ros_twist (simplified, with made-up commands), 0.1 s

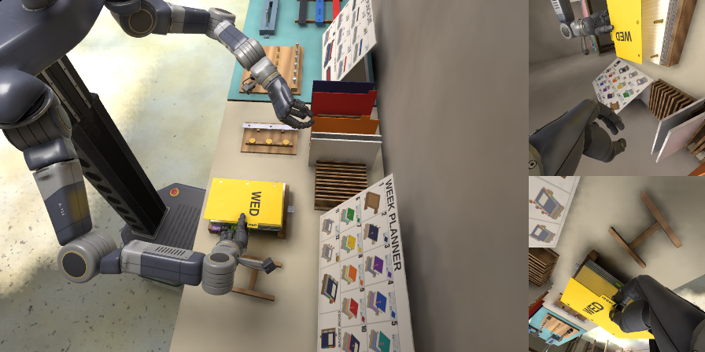R 491 -172 136, -19 97 -13, 0 -13 -99, 0, tips 15 42 124, 24 53 125, 7 53 125, -10 43 56, -22 42 51. L 603 121 254, 86 17 -48, -14 99 10, 13, tips 15 -33 124, 24 -61 125, 7 -60 125, -10 -40 66, -21 -39 60. Base. Camera 694 -528 956, -19 52 -84, 96 28 -5

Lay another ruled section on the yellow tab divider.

right_twist: {linear: {x: 0.002, y: 0.002, z: -0.010}, angular: {x: 0.05, y: 0.02, z: 0.01}}
right_gripper: {position: 0.000}
right_thumb: {thumb_x: 0.000, thumb_y: 0.000, thumb_z: 0.000}
right_index: {index_x: 0.000, index_y: 0.000, index_z: 0.000}
right_middle: {middle_x: 0.000, middle_y: 0.000, middle_z: 0.000}
right_ring: {ring_x: 0.000, ring_y: 0.000, ring_z: 0.000}
right_little: {little_x: 0.000, little_y: 0.000, little_z: 0.000}
left_twist: {linear: {x: 0.046, y: 0.034, z: -0.183}, angular: {x: -0.37, y: 0.04, z: 0.18}}
left_gripper: {position: 0.012}
left_thumb: {thumb_x: 0.000, thumb_y: 0.000, thumb_z: 0.000}
left_index: {index_x: 0.000, index_y: 0.000, index_z: 0.000}
left_middle: {middle_x: 0.000, middle_y: 0.000, middle_z: 0.000}
left_ring: {ring_x: 0.000, ring_y: 0.000, ring_z: 0.000}
left_little: {little_x: 0.000, little_y: 0.000, little_z: 0.000}
cmd_vel: {linear: {x: 0.000, y: 0.000}, angular: {z: 0.00}}
